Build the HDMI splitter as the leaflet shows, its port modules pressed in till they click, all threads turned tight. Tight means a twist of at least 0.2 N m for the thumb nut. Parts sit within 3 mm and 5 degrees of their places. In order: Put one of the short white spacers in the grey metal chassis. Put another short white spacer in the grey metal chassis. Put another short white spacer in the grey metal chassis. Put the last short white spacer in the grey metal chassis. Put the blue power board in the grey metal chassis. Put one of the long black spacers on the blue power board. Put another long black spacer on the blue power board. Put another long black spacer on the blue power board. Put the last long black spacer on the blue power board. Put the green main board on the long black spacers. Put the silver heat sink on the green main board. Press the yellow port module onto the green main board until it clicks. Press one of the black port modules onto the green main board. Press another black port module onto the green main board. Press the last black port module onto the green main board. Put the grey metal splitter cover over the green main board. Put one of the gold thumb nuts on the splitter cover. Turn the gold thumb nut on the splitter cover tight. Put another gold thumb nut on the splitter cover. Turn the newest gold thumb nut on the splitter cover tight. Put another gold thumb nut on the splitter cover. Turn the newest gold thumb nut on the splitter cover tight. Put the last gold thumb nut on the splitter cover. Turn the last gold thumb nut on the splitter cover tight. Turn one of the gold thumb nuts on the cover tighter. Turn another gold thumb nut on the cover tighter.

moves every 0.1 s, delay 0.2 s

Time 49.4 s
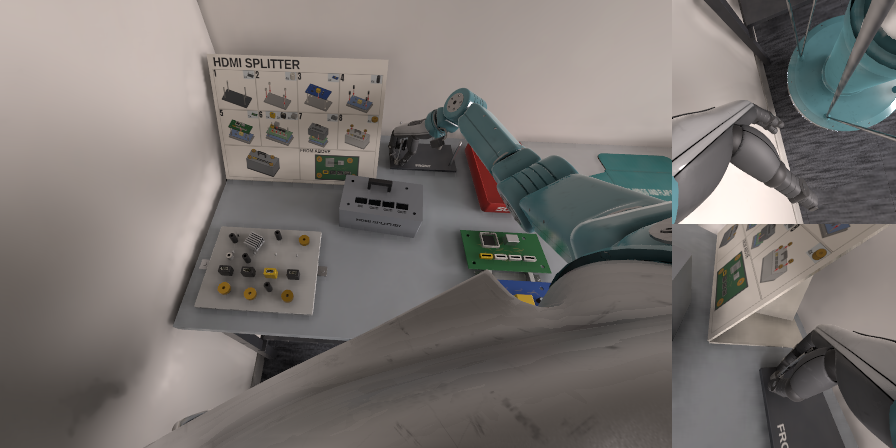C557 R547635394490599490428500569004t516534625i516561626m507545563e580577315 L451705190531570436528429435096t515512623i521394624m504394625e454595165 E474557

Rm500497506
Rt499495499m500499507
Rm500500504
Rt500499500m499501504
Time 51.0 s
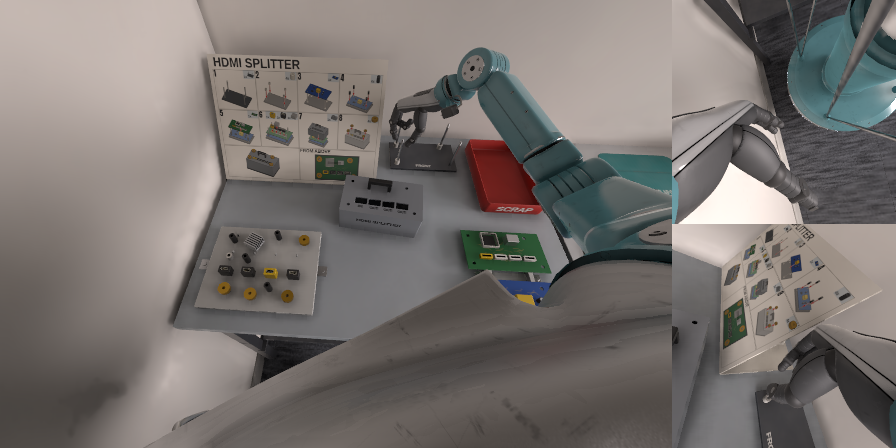C557 R542610385490599491427499569012t515527624i515566625m506544574e593575310 L451705190531570436528429435096t515512623i521394624m504394625e454595165 E474557

R456498462
R455500463
R454501465
R453501466499498501500
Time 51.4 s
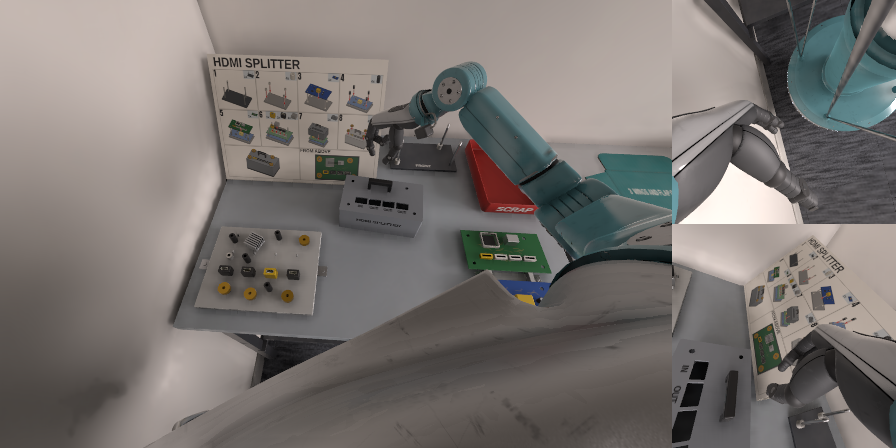C557 R525609368491599490426500567012t515527624i515566625m506544574e593580305 L451705190531570436528429435096t515512623i521394624m504394625e454595165 E474557

R453501467
R453503467500499500500
R452504468500499500500
R452504469
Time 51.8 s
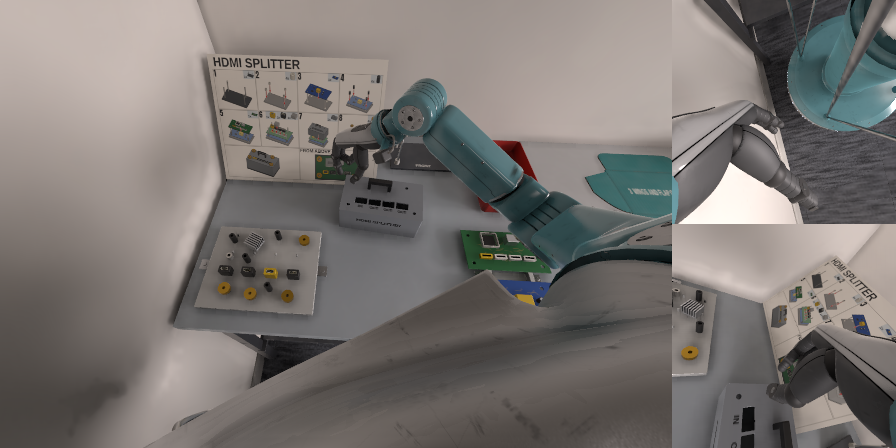C557 R506609353490599490425499566012t515527624i515566625m506544574e585586304 L451705190531570436528429435096t515512623i521394624m504394625e454595165 E474557

R452505470500499500500
R451507471500498500500
R450508472
R450509473500499500500
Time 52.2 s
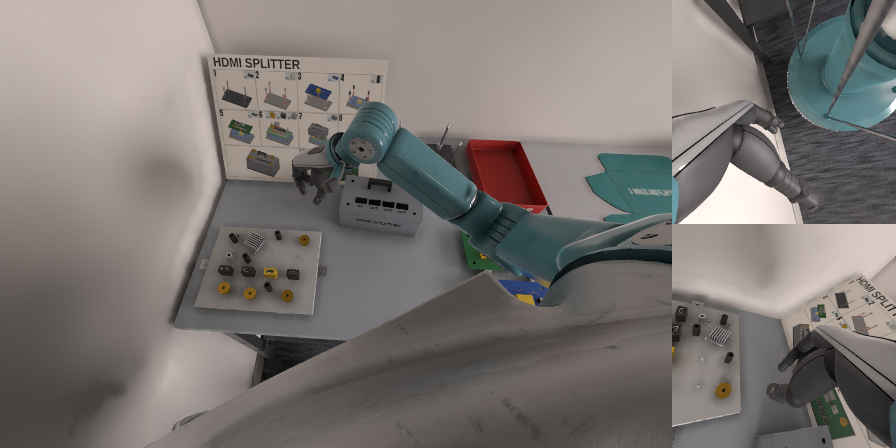C557 R486611340491599490424500565012t515527624i515566625m506544574e570592304 L451705190531570436528429435096t515512623i521394624m504394625e454595165 E474557

R450510474500499500500
R450511475e462500496
R452512477500499501500e465497499
R457514482e468497496
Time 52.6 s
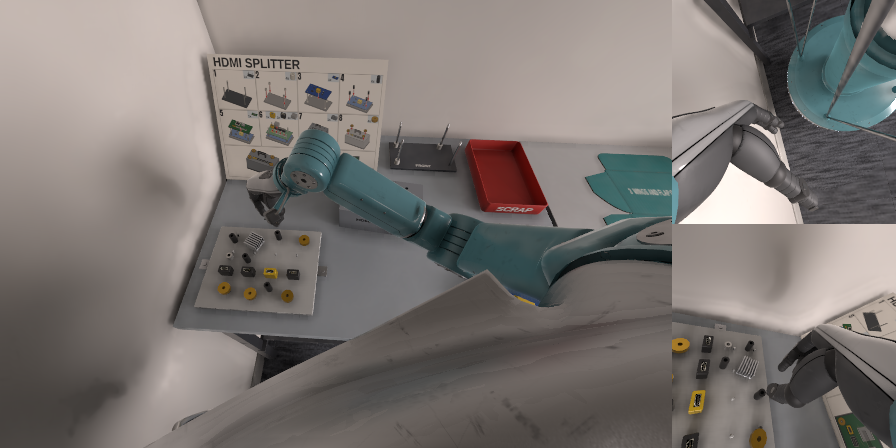C557 R464615329491599489423500564012t515527624i515566625m506544574e552595301 L451705190531570436528429435096t515512623i521394624m504394625e454595165 E474557

R464513486500499500500
R474509491
R484506494
hold
